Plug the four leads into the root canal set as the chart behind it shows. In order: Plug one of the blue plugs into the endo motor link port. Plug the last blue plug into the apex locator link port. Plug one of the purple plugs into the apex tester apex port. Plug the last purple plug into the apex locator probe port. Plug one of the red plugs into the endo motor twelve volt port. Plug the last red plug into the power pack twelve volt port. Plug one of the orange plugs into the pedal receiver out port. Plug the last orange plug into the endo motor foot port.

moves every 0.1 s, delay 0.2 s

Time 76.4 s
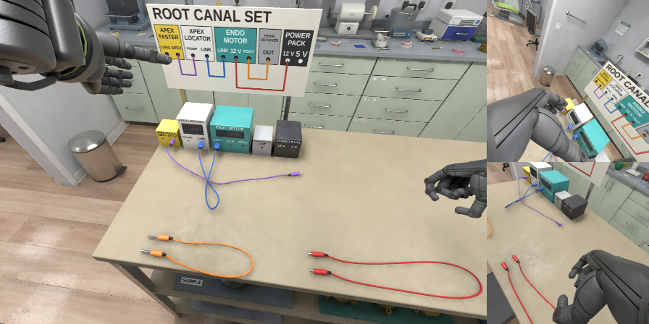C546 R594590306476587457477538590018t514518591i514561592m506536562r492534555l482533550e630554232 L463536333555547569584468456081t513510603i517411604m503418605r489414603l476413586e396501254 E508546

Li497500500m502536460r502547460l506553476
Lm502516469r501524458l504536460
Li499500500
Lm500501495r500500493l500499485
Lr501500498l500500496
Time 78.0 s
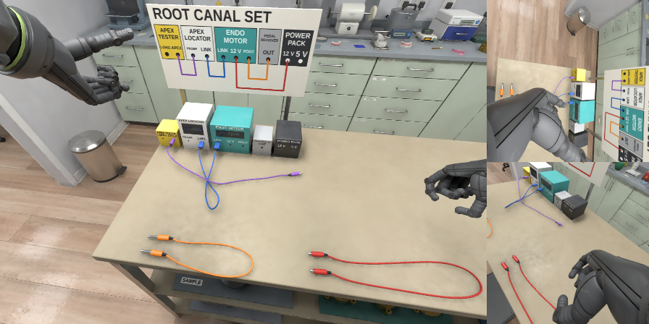C546 R595590306475587457477538590018t514518591i514561592m506536562r492534555l482533550e630554232 L453536337561504580512401496061t513511603i513411604m505463563r491467556l482467550e381520248 E508546

L499494524457485398500e481580522
L506495531450489395500e490580534
Re500502501 L517498539443494395500e502579548
L530504547435500399500e515571561
L549512551428506405500e528562571
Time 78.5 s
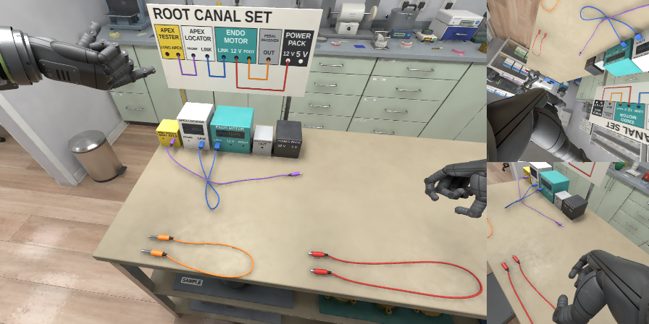C546 R595590306476587457477538590018t514518591i514561592m506536562r492534555l482533550e631554232 L453534350533494594406491532061t513511603i513411604m505463563r491467556l482467550e374551257 E508546

L572521551423511414500
L595530545419514425500
L614539534417514439500
L627549519417513454500
L629558503419509470500e575481570
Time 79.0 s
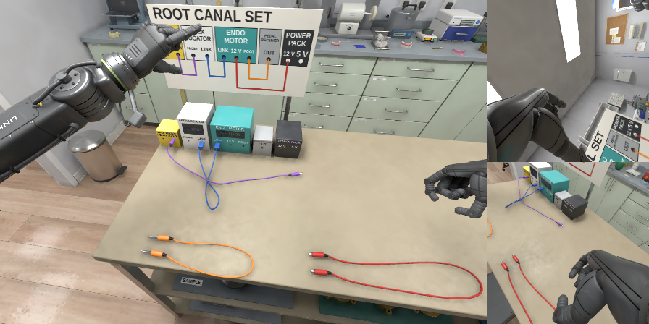C546 R595590305476587457477538590018t514518591i514561592m506536562r492534555l482533550e630555232 L482545367562535570461591489061t513511603i513411604m505463563r491467556l482467550e390569288 E508546

Re500497501 L621566489425503484500e576469560
L604571479432496497500e577459548
Re500498501 L581573475442488507500e574451536
L556571475452482514500e569448525
L532564480463478519500e563447515
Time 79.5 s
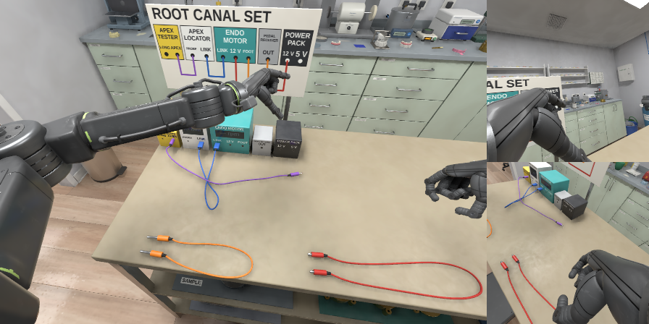C546 R594591305476587457477538590018t514518591i514561592m506536562r492534555l482533550e630554231 L533576362576564511484535408061t513511603i513411604m505463563r491467556l482467550e420558312 E508546

L511554487472475520500e557450507
L497543494481475520500e549455501
L489531499488476517500e543463498
L486521501493480514500e535471496
L487513502496484511500e526479496
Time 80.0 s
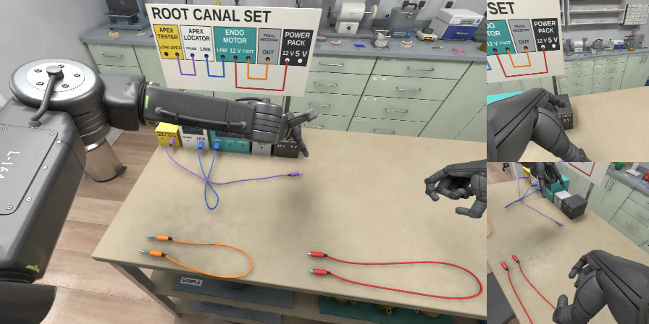C546 R594590305476587457477538590018t514518591i514561592m506536562r492534555l482533550e630554231 L536596358557582507510502400061t513511603i513411604m505463563r491467556l482467550e442539316 E508546

L490507501498490507500e517487497
hold
L497501499500498502500
hold
L499499499
